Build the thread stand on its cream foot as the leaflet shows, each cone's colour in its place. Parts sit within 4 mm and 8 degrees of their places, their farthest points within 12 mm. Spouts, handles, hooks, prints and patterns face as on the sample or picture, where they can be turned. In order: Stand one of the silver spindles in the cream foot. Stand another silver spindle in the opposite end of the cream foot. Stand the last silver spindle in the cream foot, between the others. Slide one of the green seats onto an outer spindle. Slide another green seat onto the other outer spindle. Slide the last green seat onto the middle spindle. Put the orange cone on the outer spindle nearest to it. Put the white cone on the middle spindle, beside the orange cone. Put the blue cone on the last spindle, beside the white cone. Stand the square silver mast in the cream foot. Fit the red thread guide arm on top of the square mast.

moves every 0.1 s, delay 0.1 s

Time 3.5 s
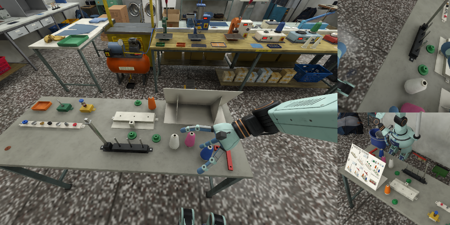C549 R526609300422562490497512599142t500418647i571541647m429541647e557509246

hold
R500496500
R500490500
R500481500
R500473499
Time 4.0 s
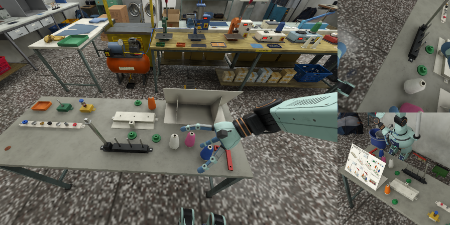C549 R526606301422562490498512599142t500418647i571541647m429541647e557509244

R500466499
R500459500
R500460500
R500465499
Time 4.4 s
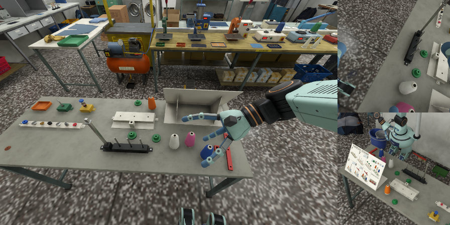C549 R526590301422562491498512599142t500418647i571541647m429541647e554507235

R500473500
R500482500
R500490500
hold
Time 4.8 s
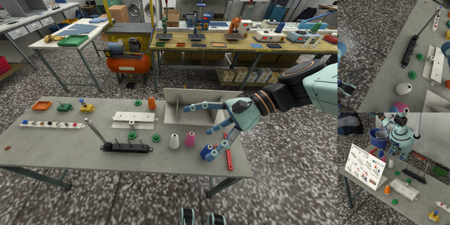C549 R526579300422562491498512599142t500418647i571541647m429541647e553506229

hold
R500500500
hold
B500503500
B501506501
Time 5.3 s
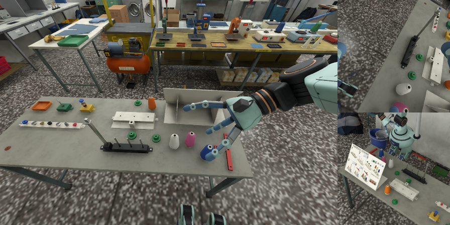C549 R526579300422562491498512599142t500418647i571541647m429541647e552506229

B501509501
B502512501
B502514502
B502516502
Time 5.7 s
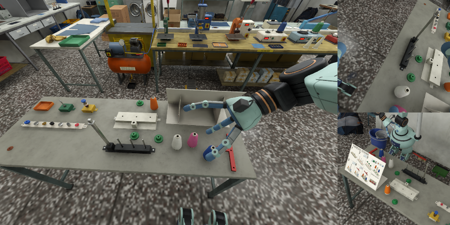C549 R526579300422562491498512599142t500418647i571541647m429541647e553506229

B503519502
B503522502
B503525503
B504526503
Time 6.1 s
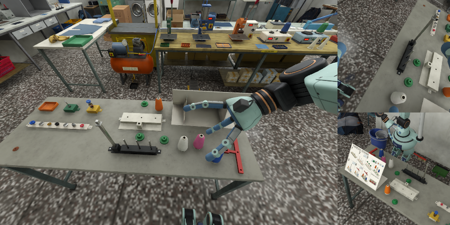C549 R526579300422562490497512599142t500418647i571541647m429541647e554506228

B504528504
B504530504
B504533504
B505534503
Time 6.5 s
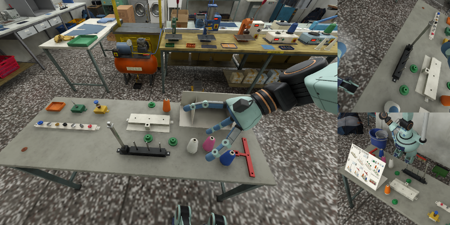C549 R526579300422562490497512599142t500418647i571541647m429541647e554506228

B505535504
B505536504
B505537504
B505538504
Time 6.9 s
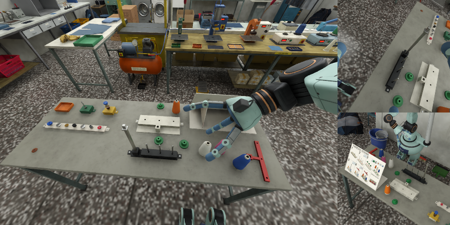C549 R526579300422562491498512599142t500418647i571541647m429541647e554506228

B505538505
B505539505
R500500500 B506540505
B506540504
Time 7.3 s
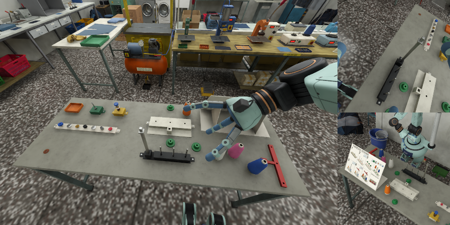C549 R526579300422562491497512599142t500418647i571541647m429541647e554506228

B505539504
B505539505
B505539505
B505538504
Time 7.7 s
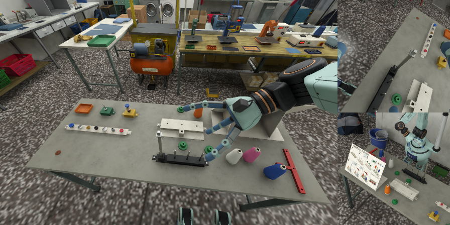C549 R526579301422562491497512599142t500418647i571541647m429541647e554506228

B505537504
B505535504
B505533504
B505532504
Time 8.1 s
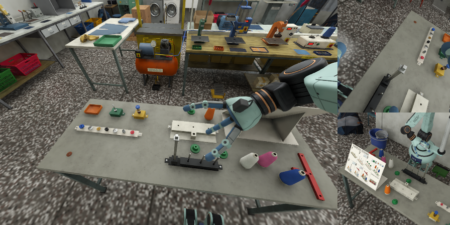C549 R526579300422562491498512599142t500418647i571541647m429541647e554506228

B504531504
B504529503
B504527503
B503525503
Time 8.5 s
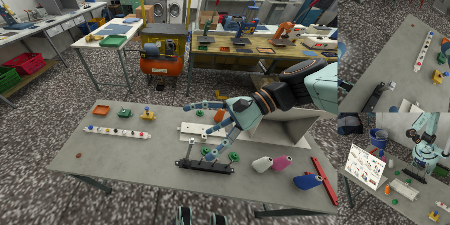C549 R526579301422562491498512599142t500418647i571541647m429541647e554506228

B503523503
B503520502
B502517502
B502515502
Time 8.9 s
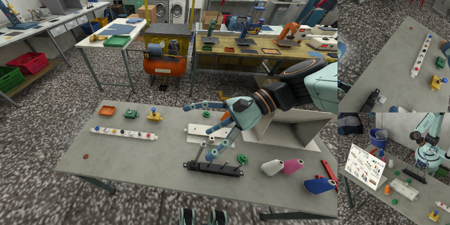C549 R526579300422562490498512599142t500418647i571541647m429541647e554506229

B502512501
B501509501
B501507501
B501504501
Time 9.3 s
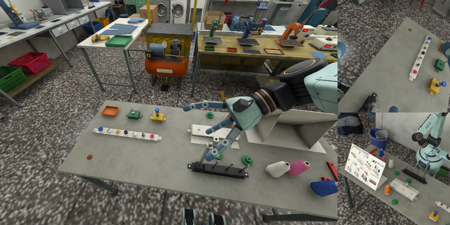C549 R526579300422562490498512599142t500418647i571541647m429541647e553506229

hold
hold
hold
hold
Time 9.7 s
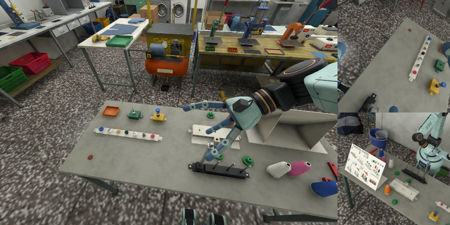C549 R526579300422562490497512599142t500418647i571541647m429541647e552506229

hold
R508502500500501497500t500508500i493496500m507496500
R517503500499503493500t500512500i490494500m510494500
R527506500499504489500t500511500i490494500m510494500
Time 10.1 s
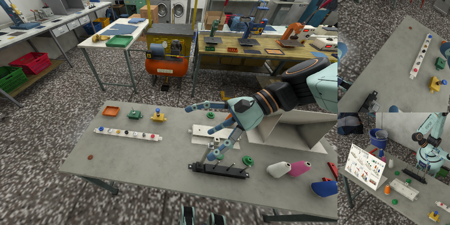C549 R529579300424564491499512599139t500422647i567539647m433539647e552506229

R537510500499505486500t500509499i491495499m509495499
R544513499499505483500t500506500i491495500m509495500
R546516499499505482500t500505500i490495500m510495500
R546520498499504482500t500505500i490494500m510494500
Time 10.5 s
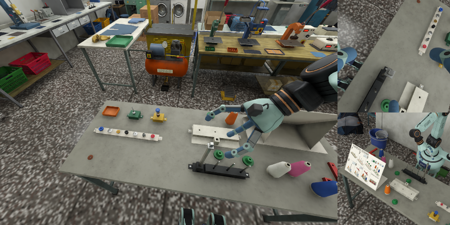C549 R546584300439579495509513599113t500434647i555532647m445532647e551506228

R546524497499503481500t500507500i490494500m510494500
R544529497500503481500t500508500i490494500m510494500
R542533497500502482500t500508500i490494500m510494500
R539536496501500483500t500508500i490494500m510494500
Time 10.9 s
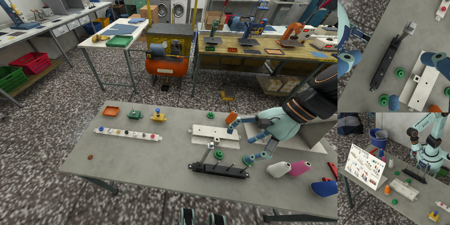C549 R566596299461592497517511598090t500442647i544525647m456525647e551506229

R536540496501500483500t500508500i490494500m510494500
R532543497501499483500t500509500i489494500m511494500
R528544497502498485500t500510500i489494500m511494500
R523544498502498486500t500512500i489494500m511494500
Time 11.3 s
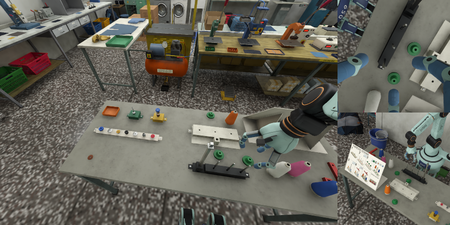C549 R582614297483599498518505598065t500452647i532518647m468518647e553506233

R518541498502498488500t500512500i489494500m511494500
R511531499502497491500t500512500i489494500m511494500
R507520499501498494500t500512500i495497500m505497500
R503510499t500513500i495497500m505497500
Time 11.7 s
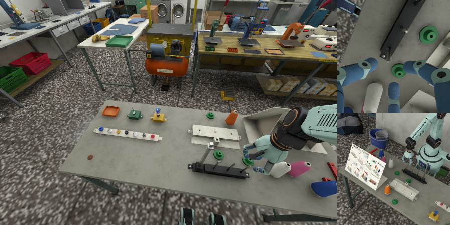C549 R589629296498600500515500599037t500467647i520512647m480512647e557508240

Rt500513500
Rt500504498i492495497m508495497
Rt500513494i481489489m520489489
R500501500t500504498i495497497m505497497
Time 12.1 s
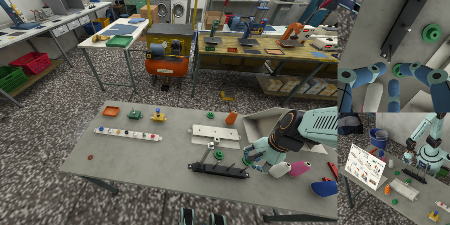C549 R589631296500600500515500599020t500479646i514508646m486508646e557508241

R500506498t500511497i491495495m509495495
R500512496500500499500t500511496i490495494m510495494
R500516495501501499500t500495502i506504503m494504503
R500520495t500492504i510507505m490507505
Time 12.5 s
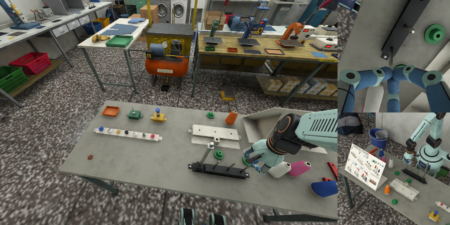C549 R589634295500600500515500599000t500490642i506502641m494502641e558508242

R500524497
R500526499i506504503m494504503
R500522501
R500516500
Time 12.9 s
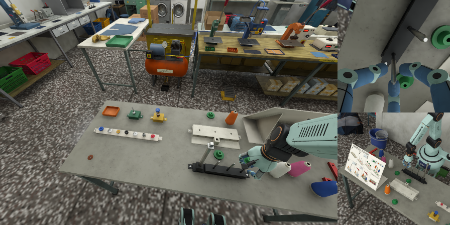C549 R589645294500600500516500599020t500481646i515509646m485509646e562510249

R500509500
hold
R500500500
Rt500505500i496498500m504497500
hold
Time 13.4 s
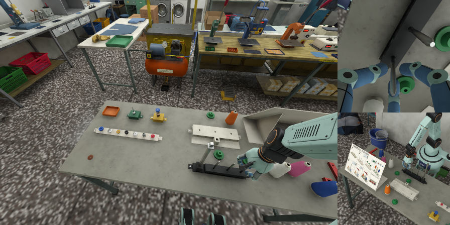C549 R589648294501600501516499599021t500481646i516509646m484509647e564512253

Ri496497500m504497500
Rt500505500i496497500m505497500
Rt500504500i496497500m505498500
Rt500504500i496498500m505498500
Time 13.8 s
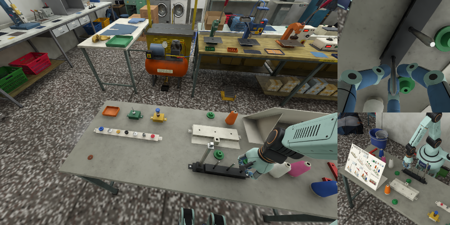C549 R589648294501600501516499599011t500486646i512507647m489506647e564512253

Rt500505500i495497500m505497500
Rt500502499i497498498m503498498
Rt500506496i491495494m508495494
Rt500509494i487492490m513492490
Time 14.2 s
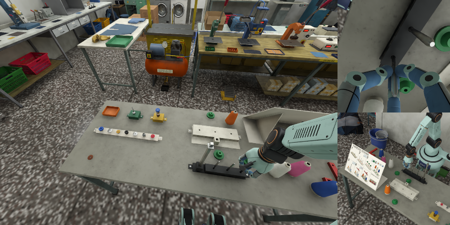C549 R589648294501600501516499599005t500489647i510505647m492505648e564512253

Rt500510494i486492491m514492491
Ri487493492m513493492
hold
hold
R500492500
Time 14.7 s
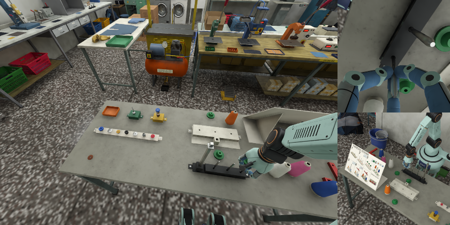C549 R589648294501600501516499599003t500490646i509505646m492504646e564512253

R500484500
R500478499500501500500
R500476500500502500500
R500478503500504500500
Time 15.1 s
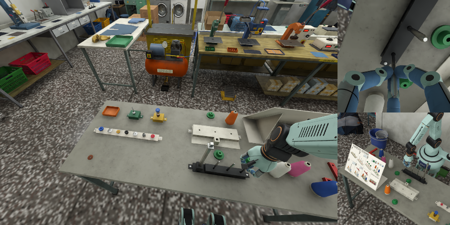C549 R589642294501600501516499599003t500490646i509505646m492504646e561510248

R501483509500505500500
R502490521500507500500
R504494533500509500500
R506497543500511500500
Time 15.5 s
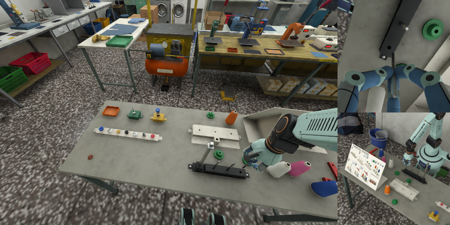C549 R590634298501600501524499597003t500490646i509505646m492504646e559509245

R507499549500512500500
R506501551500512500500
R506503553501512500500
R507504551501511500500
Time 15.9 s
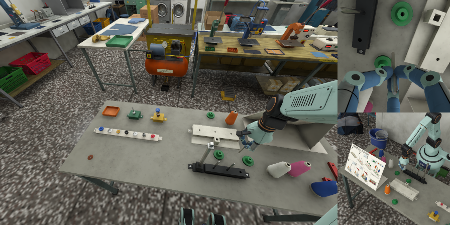C549 R593634319501600500540500591003t500490646i508505646m492504646e564514258

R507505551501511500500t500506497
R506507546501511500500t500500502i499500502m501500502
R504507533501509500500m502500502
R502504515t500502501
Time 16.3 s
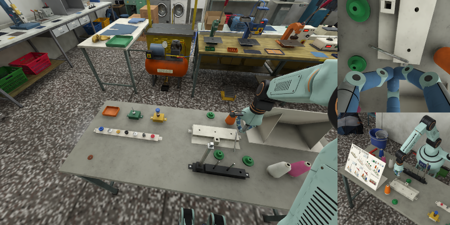C549 R596636340501600500555500583000t500492645i506503645m494503645e569524273

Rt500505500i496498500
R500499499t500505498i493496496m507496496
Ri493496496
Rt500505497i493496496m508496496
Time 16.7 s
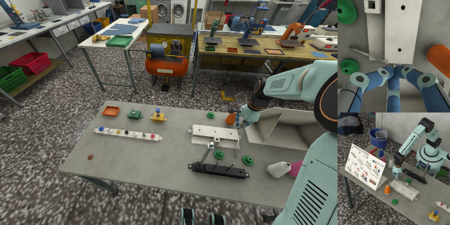C549 R596637344501600500559499581000t500492648i507504648m493504648e570526276

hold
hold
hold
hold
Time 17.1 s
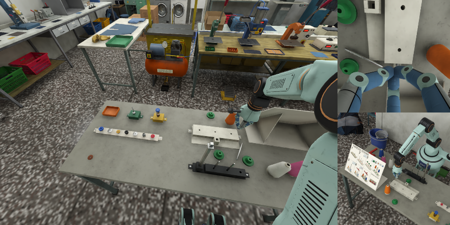C549 R596637344501600500558499581000t500492647i506504647m494503648e569526276

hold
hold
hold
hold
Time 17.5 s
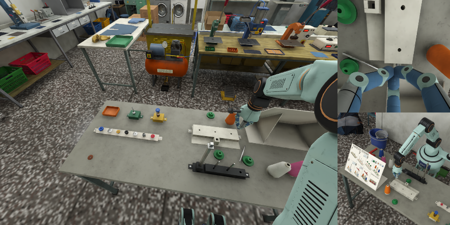C549 R596637344501600500558499581000t500492647i506504647m494503648e569526276

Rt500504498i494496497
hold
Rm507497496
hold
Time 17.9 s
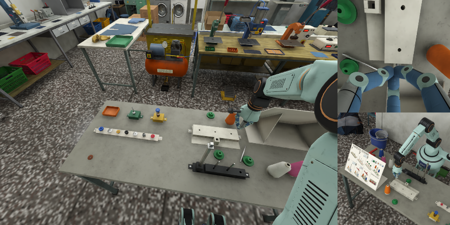C549 R596637344501600500558499581000t500492647i507503648m494503648e569526276

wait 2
Rm506497497
Rt500496501i501500500m499501500
Rt500476506i520511506m478513506
Rt500447505i545526505m460524506
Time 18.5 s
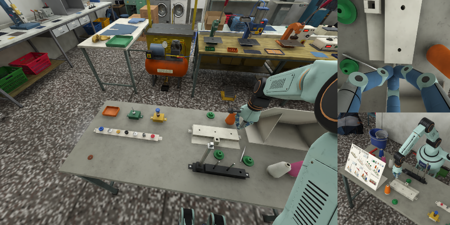C549 R596637344501600500558499581001t500490648i507504648m493503648e569526276

Rt500438500i558533499m445533501
Rt500449494i548528495m451529494
Ri530518492
Rt500489496
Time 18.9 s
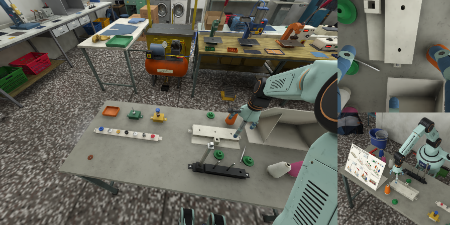C549 R596637344501600500558499581130t500425649i563536650m439536651e569526276

Rt500496498m494503497
Rt500498499
hold
Rt500502500i496498500m503498500
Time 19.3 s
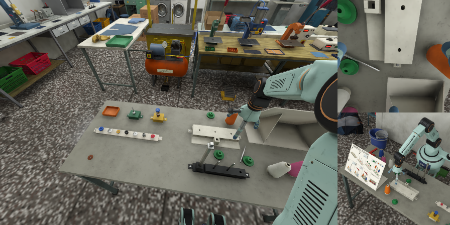C549 R596637344501600500558499581142t500418646i571541646m429541647e569526276

R500495500500503500500t500514500i489494500m510494500
R500488500500506500500t500513500i489494500m510494500
R501480498500510500500t500511500i490494500m509495500
R503474496500513500500t500506500i490494500m509495500
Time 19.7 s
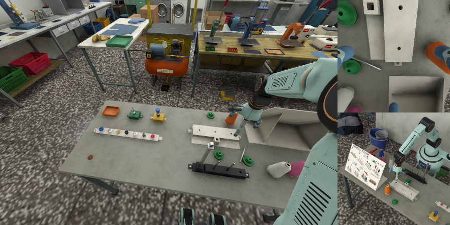C549 R596634344501600500563499577125t500430647i561535647m439535647e569525275

R506471492500516500500t500505500i490494500m509495500
R508471489500518501500t500505500i490494500m509495500
R511473485500517501500t500505500i490494500m509495500
R514475482500518500500t500507500i490494500m509494500
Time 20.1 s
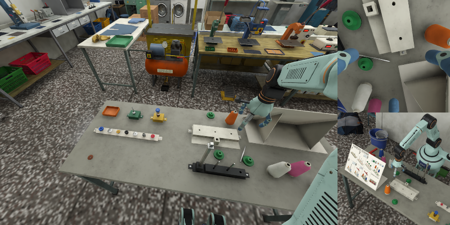C549 R599621340501600501580499559104t500437647i550529647m448530647e568520269

R515479480499518500500t500508500i490494500m510494500
R516482478499518500500t500509500i490494496m510494500
R515489480500517500500t500509500i489494492m510494495
R513496482500518501500t500508500i489494488m510494491
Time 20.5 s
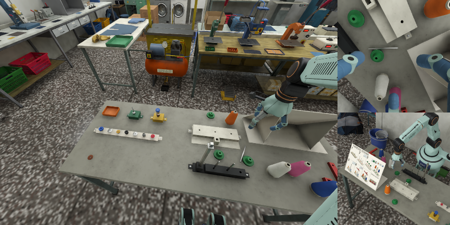C549 R606613331501600500593499536080t500446647i538521645m459523647e567516261

R511505486500518501500t500508499i490494489m511494486
R509512489500518500500t500511493i491495493m510495489
R506519493499517500500t500512490i491495497m510495494
R504525495499518500500t500512488i495497499m510495498
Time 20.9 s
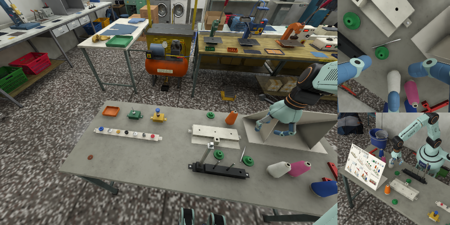C549 R610616326500600500600500509052t500458643i525514633m473516633e568515258

R502531498500518500500t500512492i495497500m505497500
R501535500500518500500t500509495i495497500m504497500
R501537500500517500500t500507498i496498500m503498500
R500538500501517499500t500505499m503498500
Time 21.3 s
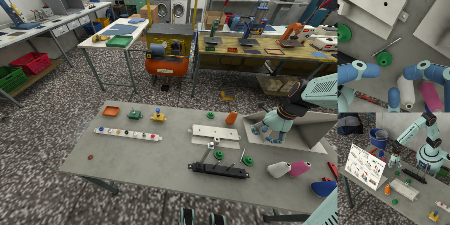C549 R611630325500600500598500482033t500472633i519511633m480512633e571518263

R500537500501518499500t500505500
R500536500500518500500t500506500
R500535501500517500500t500503499i498499498m502499498
R500533501500515500500t500502500i500499500m501500500
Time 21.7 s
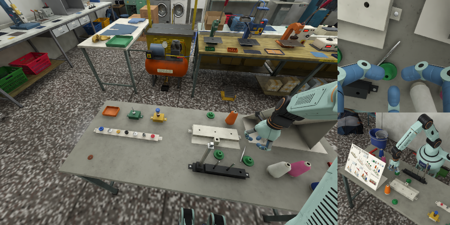C549 R611648325500600500589500453025t500479633i517510632m483510632e576524271

R500526500500512500500t500501499i497498499m503498499
R500517499501508500500t500501501i501500501m500500501
R500508499501504500500t500501500
R500502500
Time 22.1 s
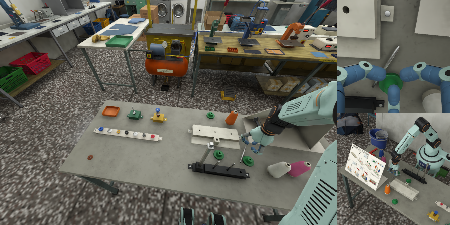C549 R611656324500600500582500442022t500480632i516509632m484509632e578528275

hold
hold
R500507501m499500500
R501515502
R501520502
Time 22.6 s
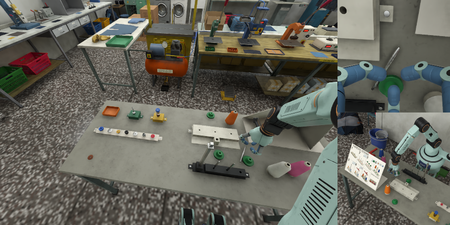C549 R611658325500600500582500442023t500480632i517510633m483510633e579529276

R500520502
R500521500
R500519500
R500515500
